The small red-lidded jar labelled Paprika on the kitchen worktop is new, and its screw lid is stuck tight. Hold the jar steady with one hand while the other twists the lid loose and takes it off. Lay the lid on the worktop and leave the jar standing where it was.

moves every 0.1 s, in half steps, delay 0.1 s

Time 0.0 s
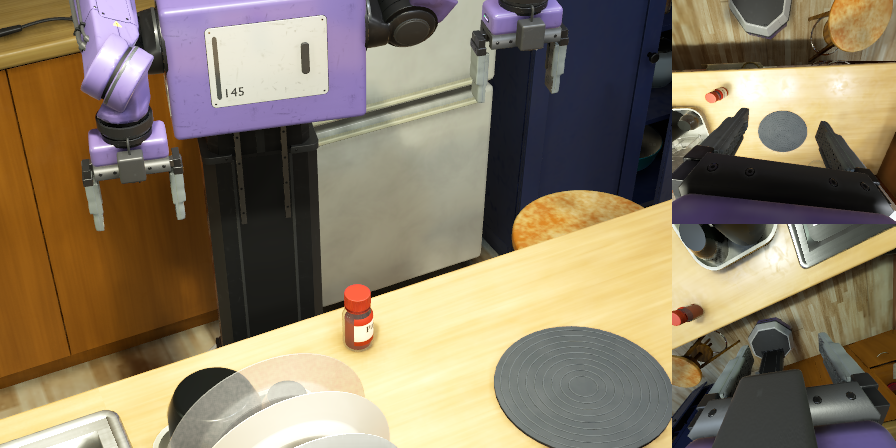C538 R427722543500600500402500479094e405655623 L553699580500600500598500521094e558660662

hold
R503500500 L497504500498504501500
R510500503500498500500 L493508500496512501500
R522502503500496500500 L482520499488530501500
R539504506500492500500 L472532499480548500500
R558506507500490500500 L458548497473572497500
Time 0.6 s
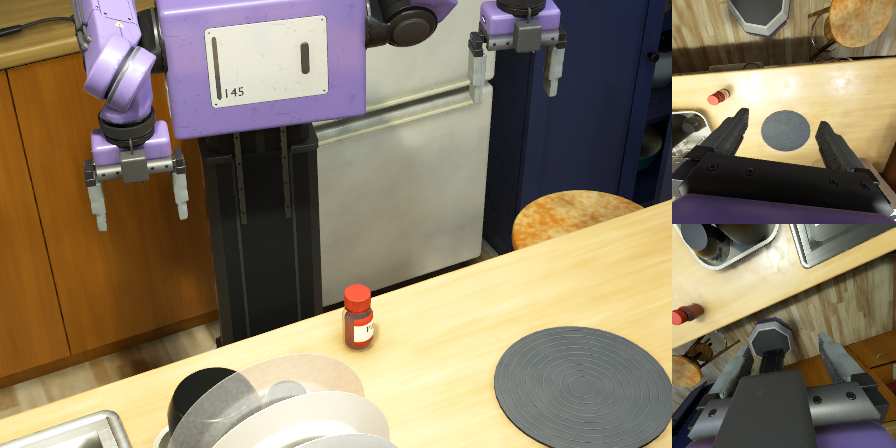C538 R429723543500600500402500478094e406655623 L551701580499600496599501511094e561661665

R574508510500486500500 L445564493464594495500e582560534
R587512510500484500500 L434574492458608487500e604594520
R593514511500482500500 L430578490450616480500e607614513
R597516510500482500500 L430576490447616472500e582600514
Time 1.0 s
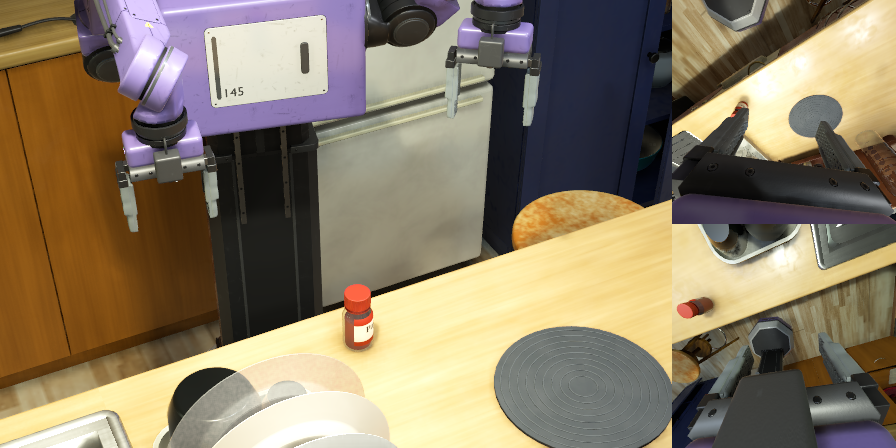C538 R441724545500600500405500470094e412656622 L542712579497597477591493459094e576673669

R596518511500482500500e531518482 L429576488445616463500e557580517
R594518513499482498500e528520477 L426578487444612454500
R593520511499482498500 L425580486444608447500
R593522508499482498500e533526473 L427580485443604440500
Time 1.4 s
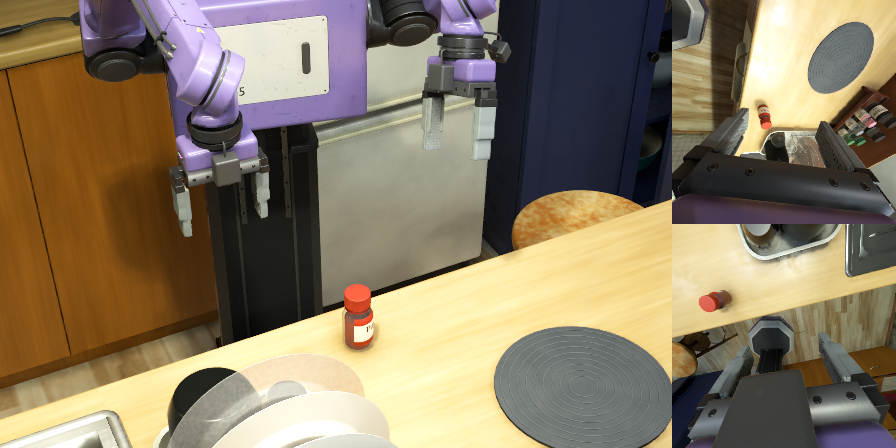C538 R458727547499600500408499460094e418660619 L530725577493587450542457420094e584685671

R595524507500482500500e533532471 L428580483443600433500
R595526507502482499500 L430582482443594426500
R592530507502482499500 L431582481442588418500
R589536506499482498500e540544470 L432582478440580412500
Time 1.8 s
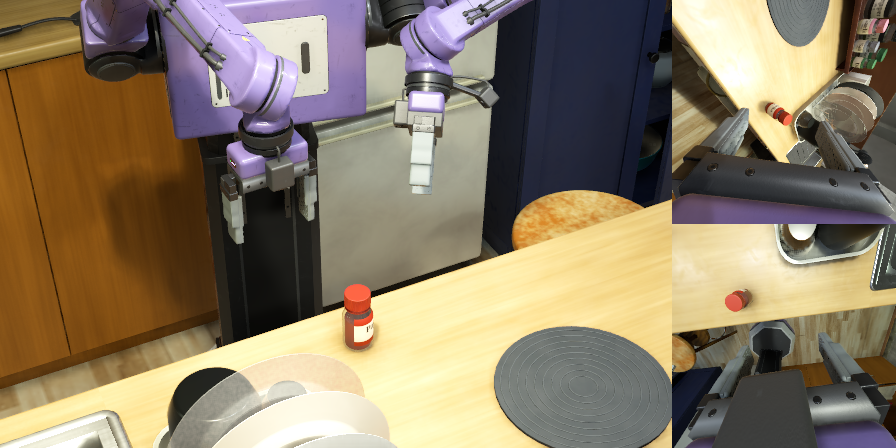C538 R472730548499600500412499452094e423664615 L520737574489572431482430430094e586688670

R588540505499482498500e538550467 L434582474439574408500
R583546501499482498500e534558462 L436582470440568405500
R578550497500482500500e541562467 L439580465439560404500
R565554494500484500500e541560475 L449572461442550408500
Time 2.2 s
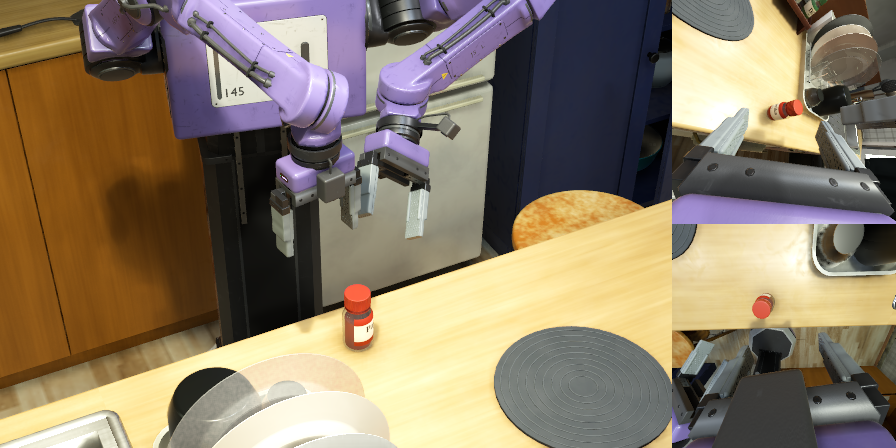C538 R488738549499600500419500442094e431675608 L508752569487548413419444482094e577685651

R552554494499486498500e535554479 L459560461447538418500
R535548494499488498500e521544482 L471548464457528432500
R521538495e509534481 L480534470466518448500
R512526496500494500500 L489520478478510464500e460514455
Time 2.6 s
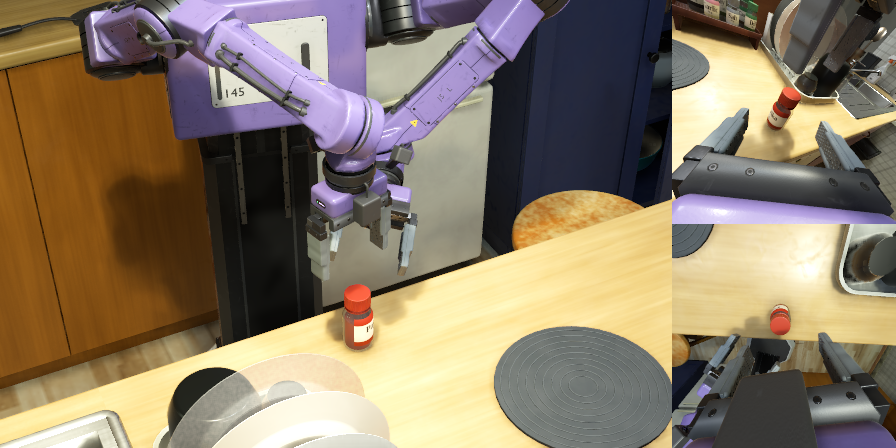C538 R497747548500600500424500435094e436683604 L501762563484528405402487513094e563686633

L495512486487504480500e479510475
R504506499 Le492506489
hold
hold
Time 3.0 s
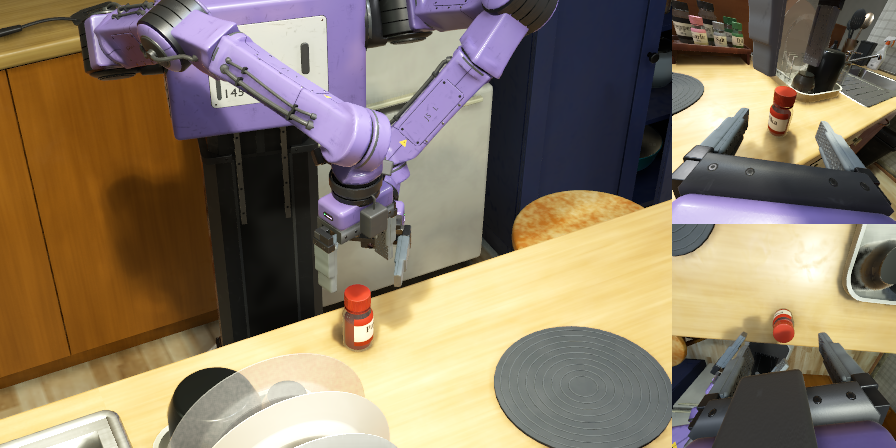C538 R498749547499600500425500434094e437685604 L500764561484523404401500516094e560688630

L500500500
hold
hold
R499508498499500498470 L499506488500500500478
R500518497 L497514475
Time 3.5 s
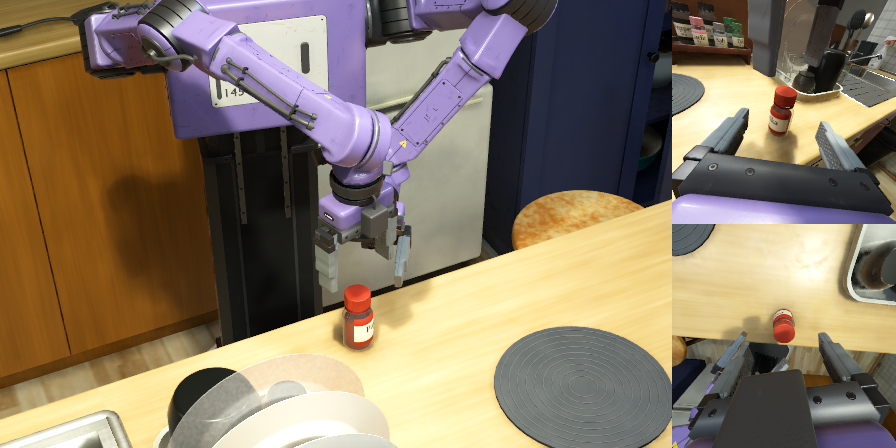C538 R498749547499600500425500434088e437685603 L500764560484523404401500516094e560688630

R500532497 L495526456
R501544494 L494534442
R502550496 L493538433
R500550497 L489536431
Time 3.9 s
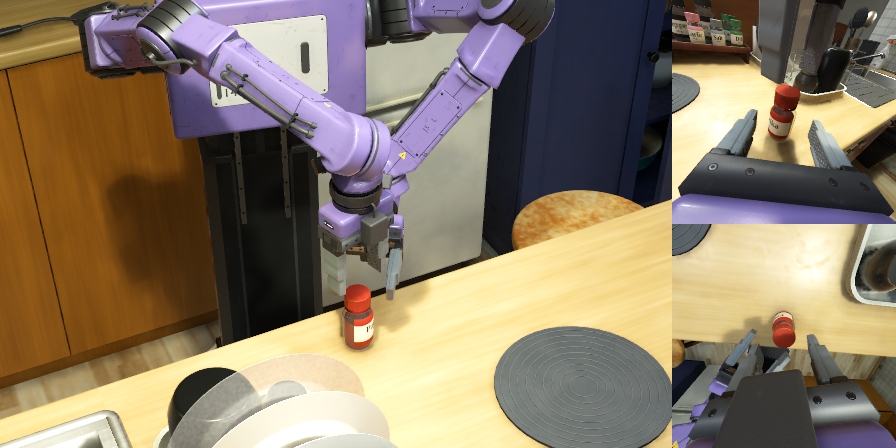C538 R498755546500600500425500434064e437687602 L499769553484523404401500516072e558693625

R500544500 L489526438
R498536501 L490518450
R498524501 L495508466
L496506481
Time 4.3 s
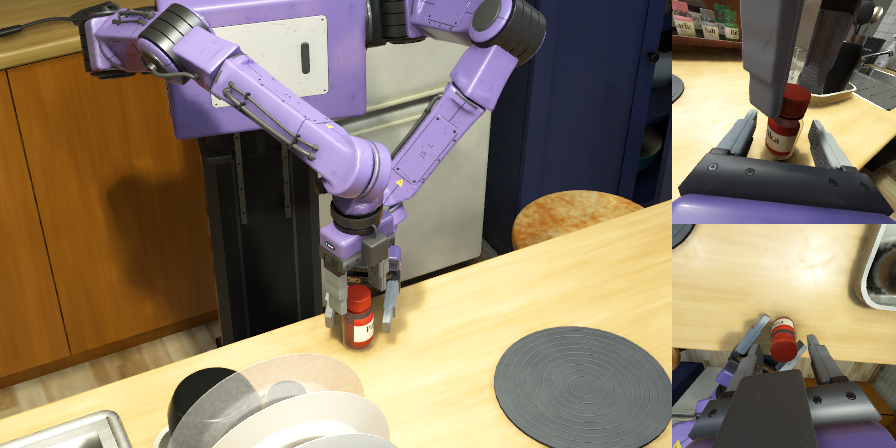C538 R498762546500600500425500434064e437690601 L498773543484523404401500516072e555698621

R500504500
hold
hold
hold
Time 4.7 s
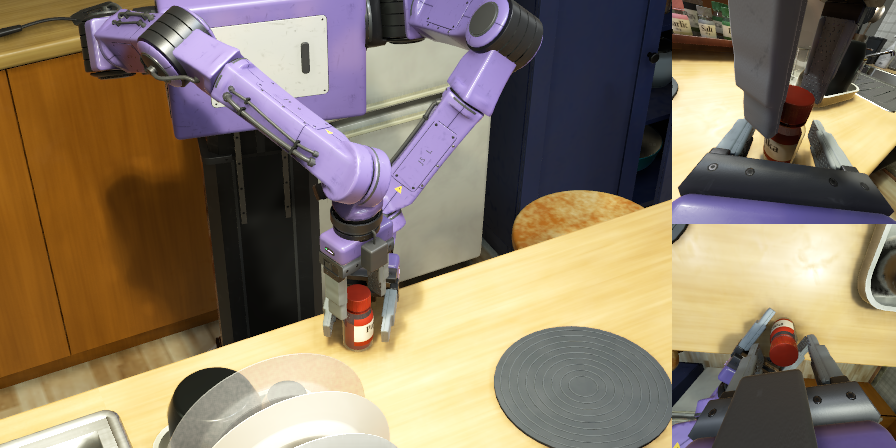C538 R498763546500600500425500434064e437690601 L497774541484523404401500516072e554698621

R500500500500500500460 L500500500500500500460
R500500500500500500460 L500500500500500500460
R500500500500500500460 L500500500500500500460
R500500500500500500490 L500500500500500500490
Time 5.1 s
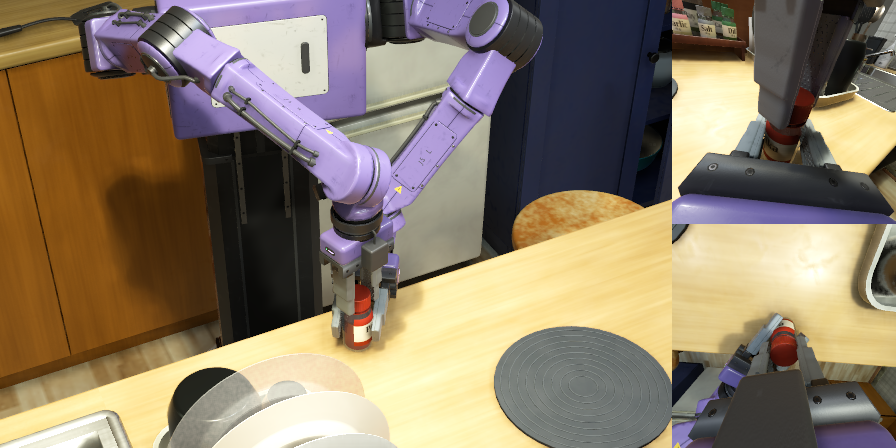C538 R498763546500600500425500434036e437690601 L497774541484523404401500517046e554698621

R500500500500500500490 L500500500500500500490
R500500500500500500490 L500500500500500500490
R500500500500494500500
R500500500500486500500
R500500500500470500500
R500500500501454502500
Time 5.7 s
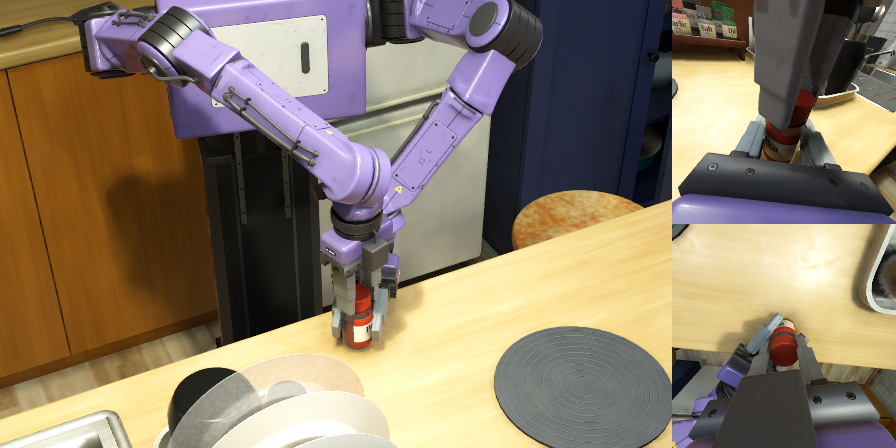C538 R498763546500600500428500430036e437690601 L497774541484523404401500516047e554698621

R500500500501432502500
R500500500500414500500
R499500498500398500500
R497500500500386500500
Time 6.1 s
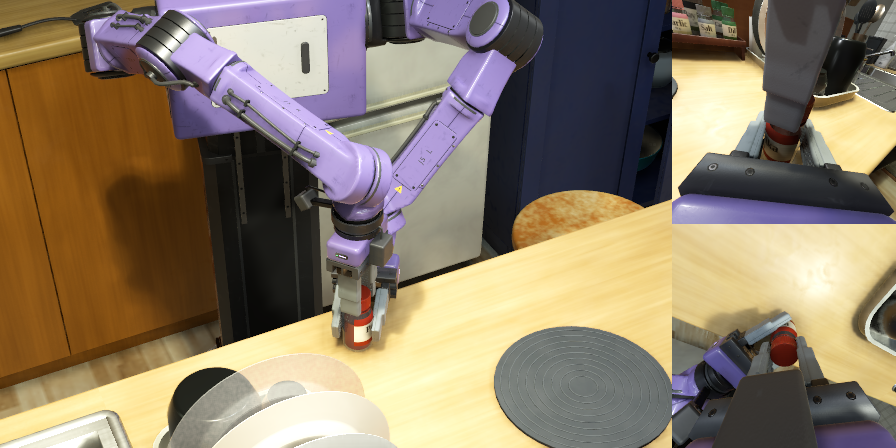C538 R498763546500600500469500405036e435691599 L497774541484523404401500516047e554698621

R499498498500378500500
R499498498500374500500
R499498498500372500500e498504497
R499498498498372501500
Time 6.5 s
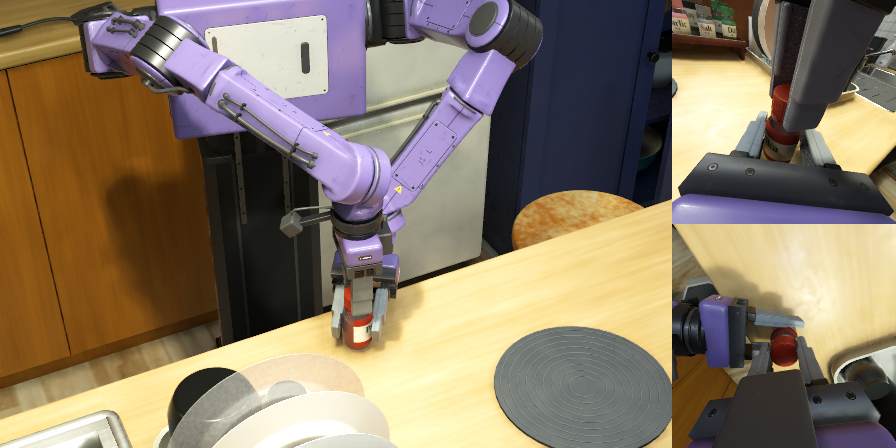C538 R498763546500600500530500405036e434692598 L497774541484523404401500517047e554698621

R499498498498372501500 L501500502
R499498498498372501500
R499498498500372500500
R499498498500374500500
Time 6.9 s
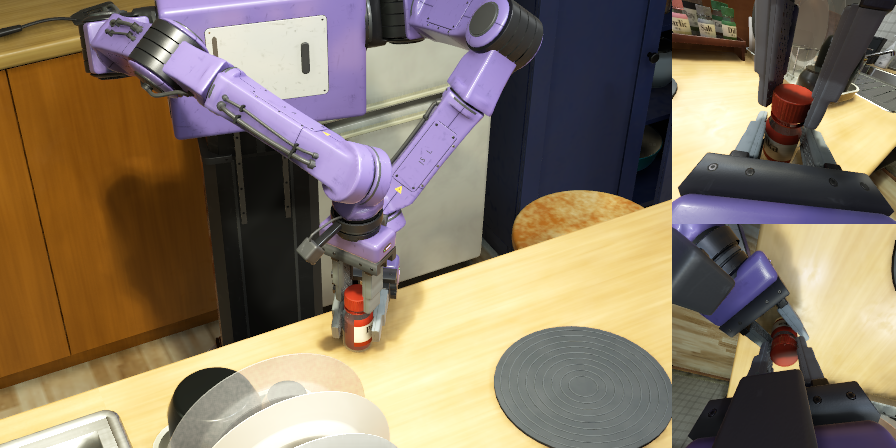C538 R498763547500600500591500459036e433693597 L497774541484523404401500517047e554698621

R499498498500374500500
R499498498498374501500
R500498497497372500500
R502498499499372498500
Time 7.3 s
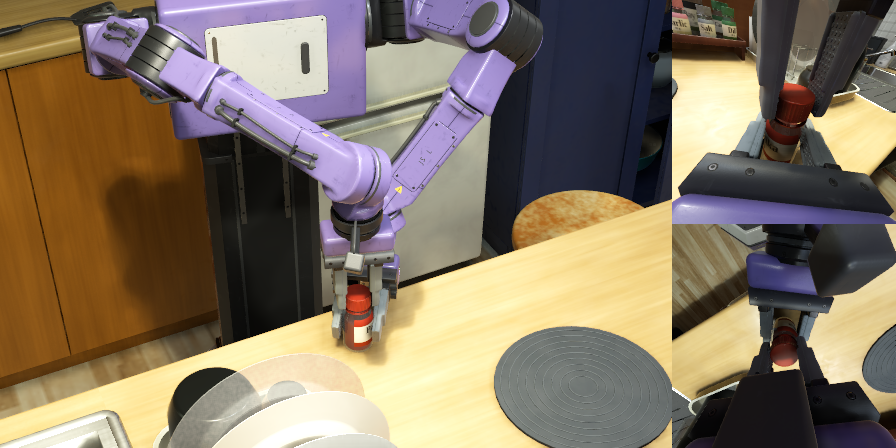C538 R498763546500600500595500531036e432694596 L497774541484523404401500516047e554698621

R502498499500372500500e497504500
R499498498500372500500
R502498499499372498500
R502498499499372498500
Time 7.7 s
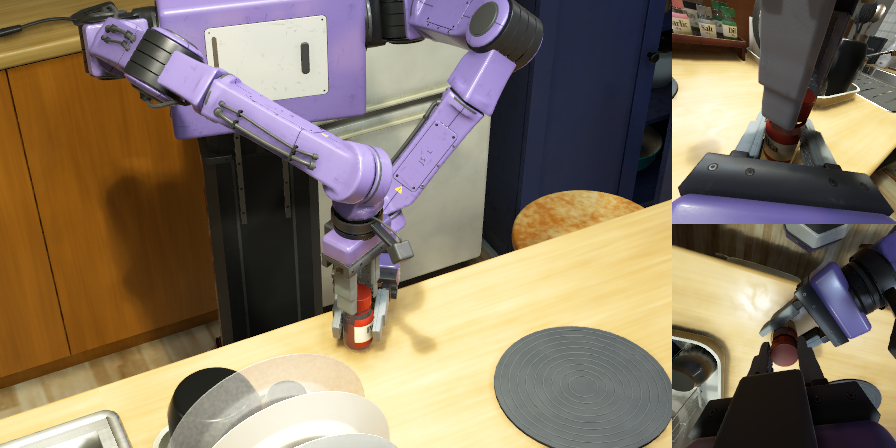C538 R498763546500600500557500582036e432695596 L498774541484523404401500516047e554698621

R500498500499372498500
R500498500500372500500
R500498500500374500500e500500500
R500498500500374500500
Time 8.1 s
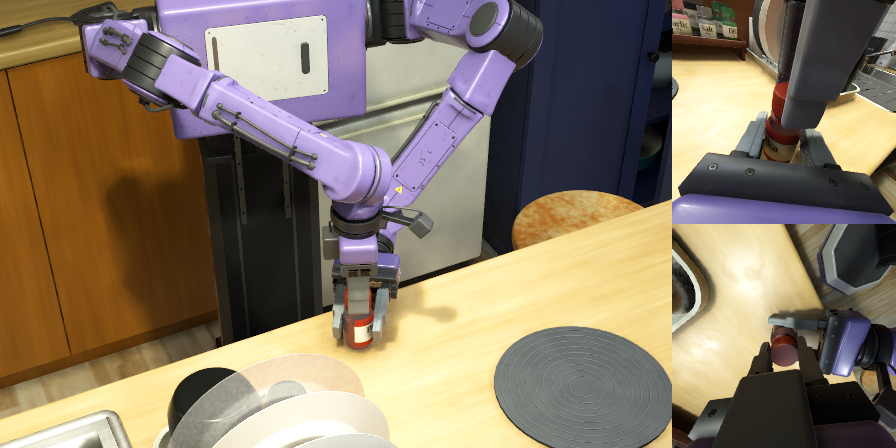C538 R498763546500600500477500597036e431696595 L498774541484523404401500516047e554698621

R502498499500378500500
R501498502500388500500
R501496502500408500500
R501494502502428499500
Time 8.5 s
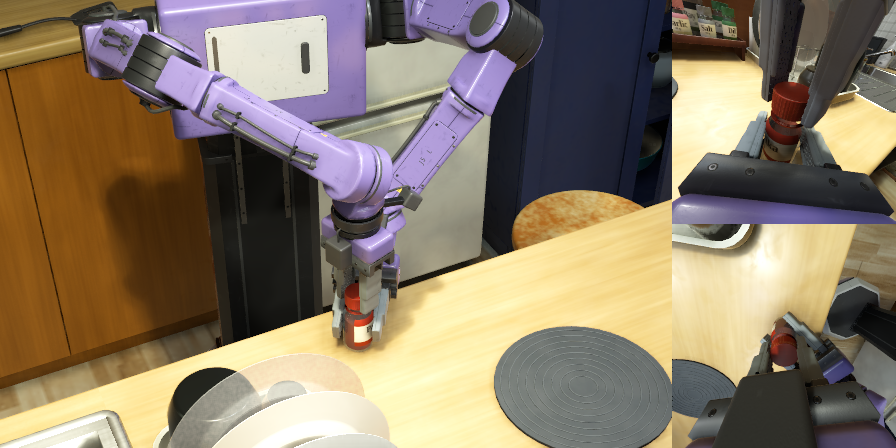C538 R498763546500600500426500567036e431696595 L497774541484523404401500516047e554698621

R500492500502448499500
R500490500502466499500
R500492500500480500500
hold
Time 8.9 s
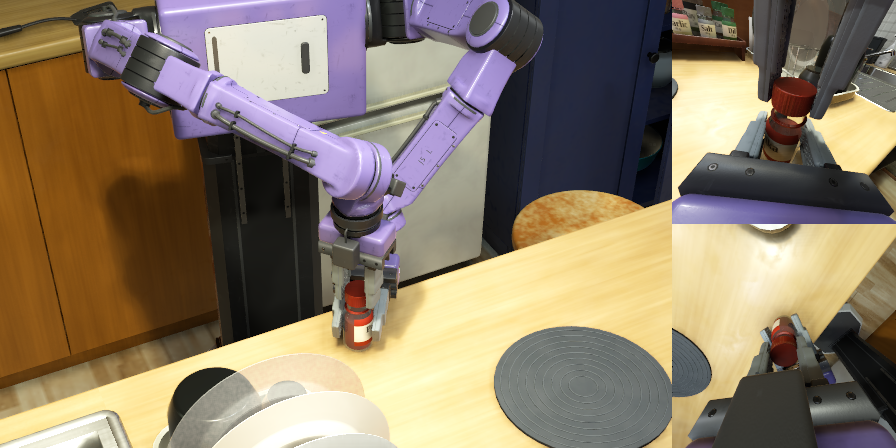C538 R498761546500600500409500542036e430696595 L497774541484523404401500517047e554698621

hold
hold
hold
R500488500
R497476500
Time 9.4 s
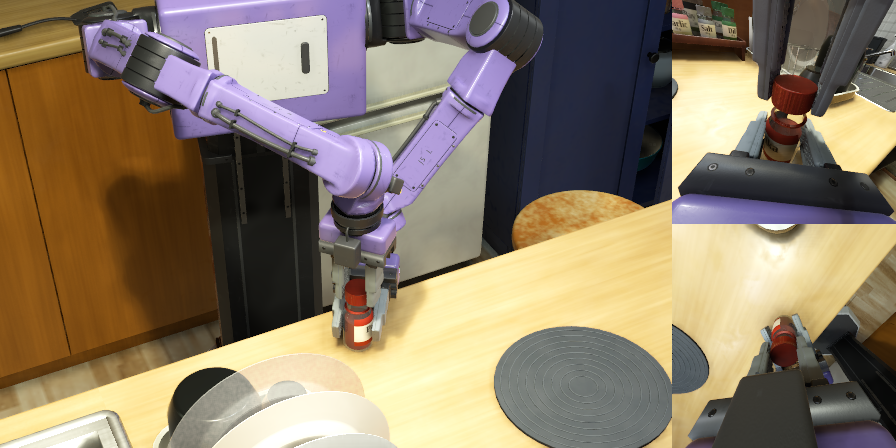C538 R498761546500600500408500540036e431696595 L497774541484523404401500517047e554698621

R486462495
R469458488
R443470480
R423490473
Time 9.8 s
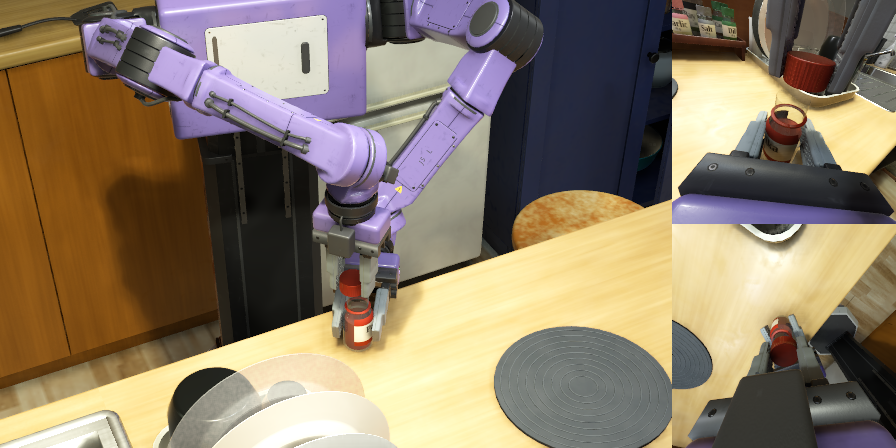C538 R495755545500600500408500540036e429693595 L497774541484523404401500517047e554698621

R412518468
R415542469e434498482
R428566473e447510482
R445582479
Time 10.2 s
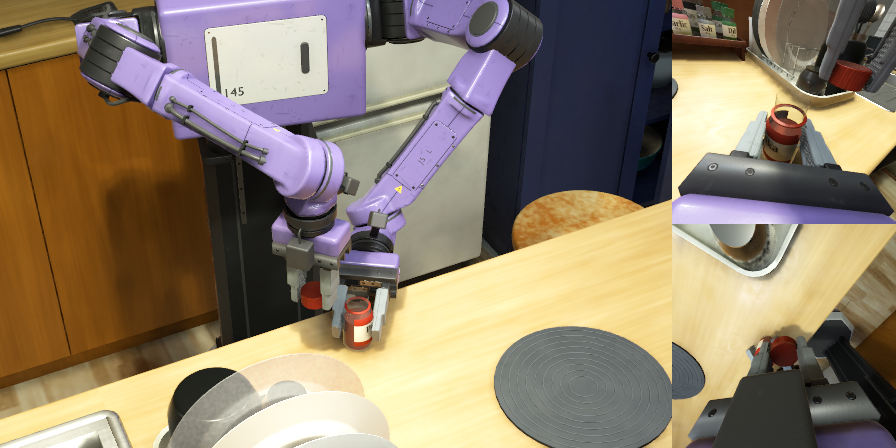C538 R480760540500600500408500540036e415691591 L497774541484523404401500517047e554698621

R463596487
R477600492
R488586497
R494566499
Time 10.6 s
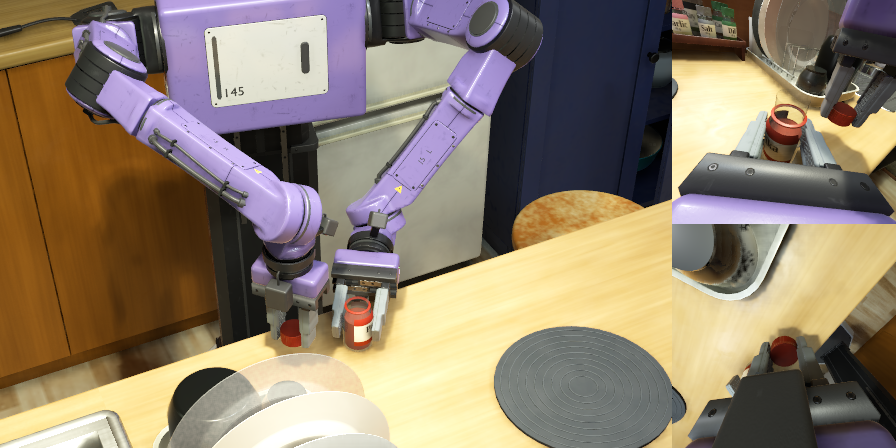C538 R475776538500600500408500540036e412698588 L497774541484523404401500517047e554698621

R497546500
R500534500
R500522500
R500514500
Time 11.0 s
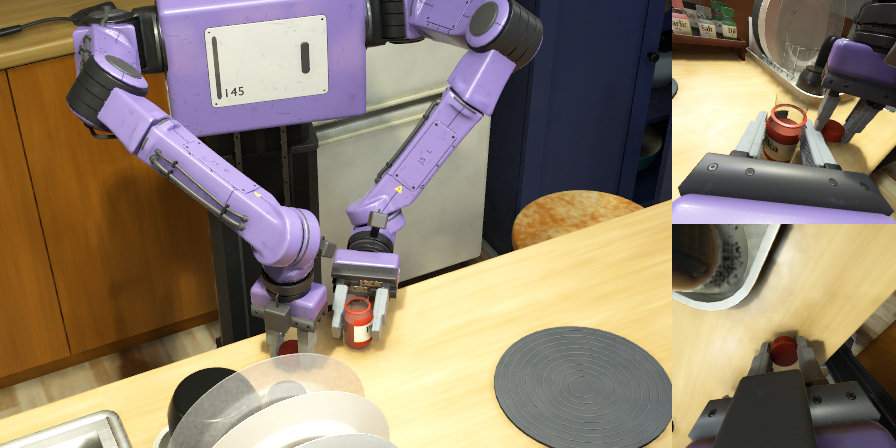C538 R475783538500600500408500540036e412701587 L497774541484523404401500517047e554698621

R500506500
R500506500
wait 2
R500504500500500500534 L500500500500500500540
R500500500 L500500500500500500540
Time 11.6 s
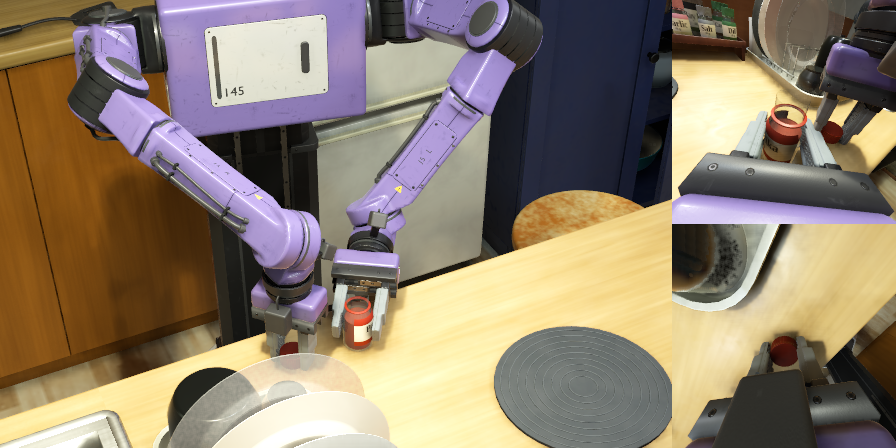C538 R475783538500600500408500540036e413701587 L497774541484523404401500517047e554698621

L500500500500500500540
L501498502500500500511
R500488500 L502498509
R500476500 L504498522e501490504
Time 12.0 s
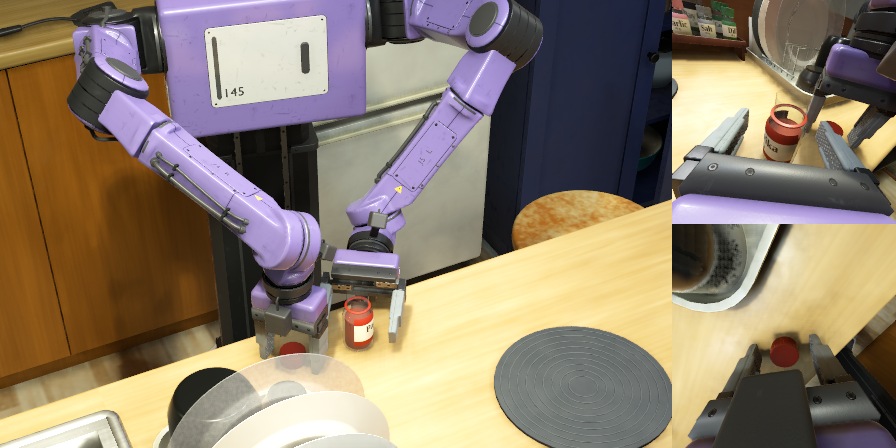C538 R475783538500600500408500540070e412701587 L497774541484523404401500517094e555698621

R500452500 L507496547
R501430502 L511492569
R501406502 L515480591
R501394502 L518472601
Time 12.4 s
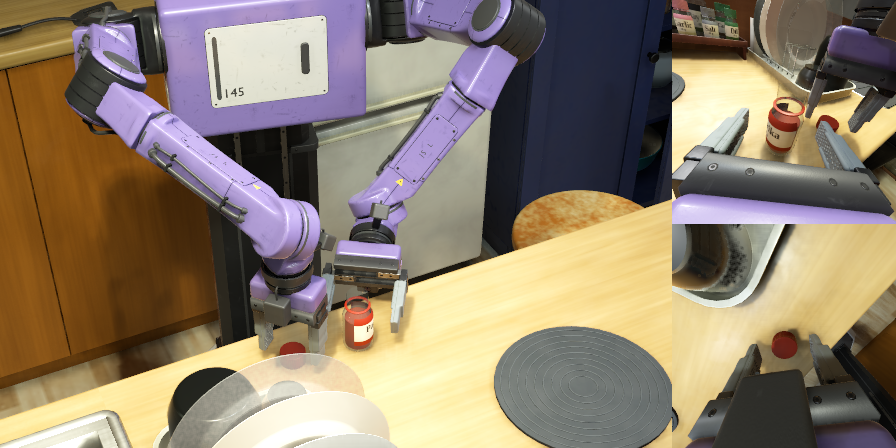C538 R475774537500600500408500540070e412696589 L499773549484523404401500517094e557695624

R501394502 L516462600
R498406501 L516460585e524460539
R498432501 L508466558
R499460498 L505478534
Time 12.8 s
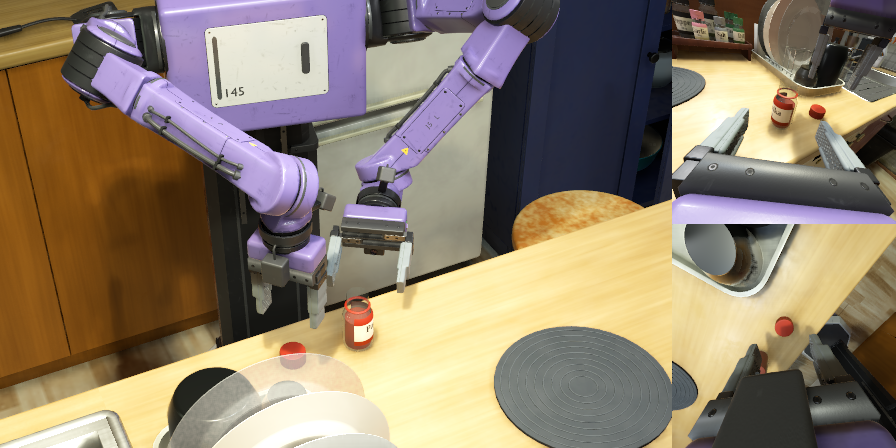C538 R475757538500600500408500540070e411689591 L502767565484523404401500517094e562688631

R500482500
hold
hold
R500500500
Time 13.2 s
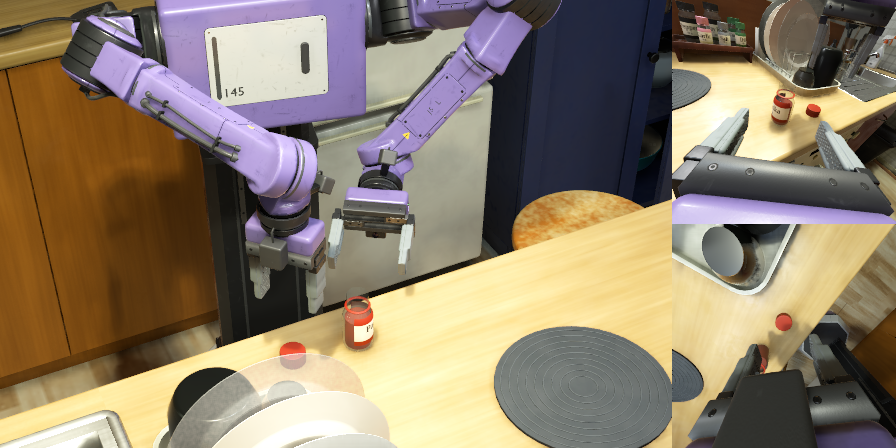C538 R475754538500600500408500540070e411688592 L502765568484523404401500517094e562687632

hold
hold
hold
hold
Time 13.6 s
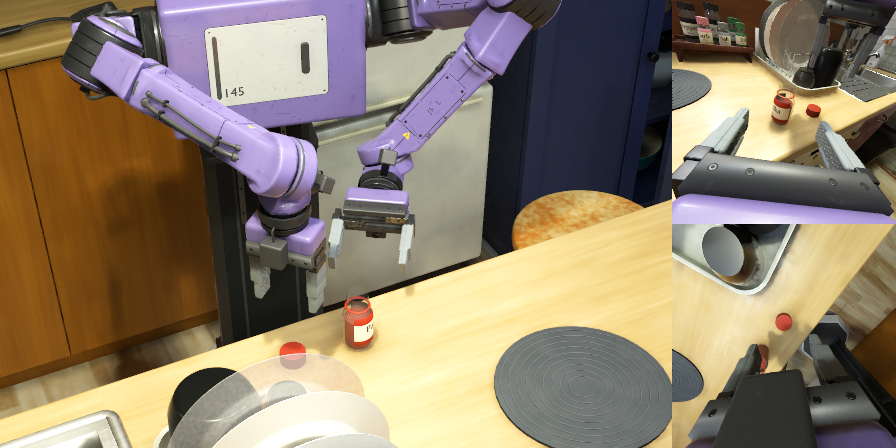C538 R475754538500600500408500540070e412688592 L502765568484523404401500517094e562687632

hold
hold
hold
hold
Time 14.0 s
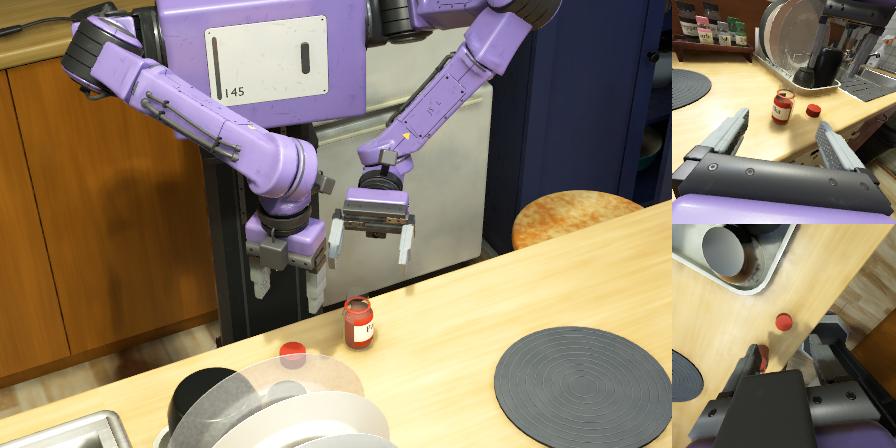C538 R475754538500600500408500540070e412688592 L502765568484523404401500517094e562687632

done
